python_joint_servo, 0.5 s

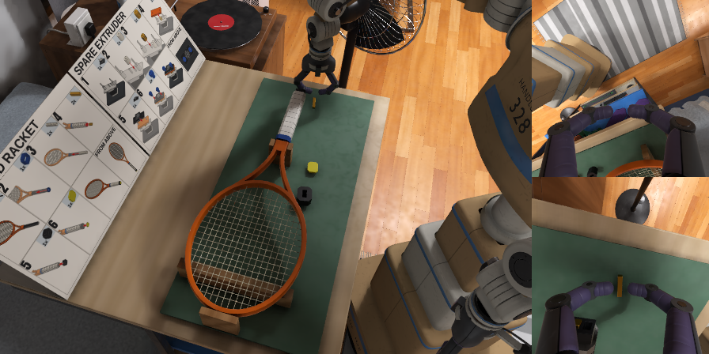R joints 88 70 -115 85 -63 1 -54, 327 -525 34, -1 1 -100, -94 34 1, 17, tips 0 -17 130, 0 17 130. L joints 116 35 -116 123 -70 11 30, 330 247 180, 0 0 -100, 82 57 0, 18, tips 0 18 130, 0 -17 130. Torso joints 550. Base. Camera 696 386 975, -14 -56 -82, -97 23 0
right.servo_j([1.537, 1.214, -2.005, 1.492, -1.095, 0.026, -0.934])
right.gripper.move(0.017)
right.move_thumb(0.000, -0.017, 0.130)
right.move_index(0.000, 0.017, 0.130)
left.servo_j([2.021, 0.618, -2.022, 2.148, -1.225, 0.198, 0.521])
left.gripper.move(0.018)
left.move_thumb(0.000, 0.018, 0.130)
left.move_index(0.000, -0.017, 0.130)
torso.move(0.550)
base.move(0.000, 0.000, 0.000)

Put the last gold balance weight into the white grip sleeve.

right.servo_j([1.446, 1.169, -2.012, 1.450, -0.996, 0.013, -0.930])
left.move_thumb(0.000, 0.017, 0.130)
left.move_index(0.000, -0.018, 0.131)
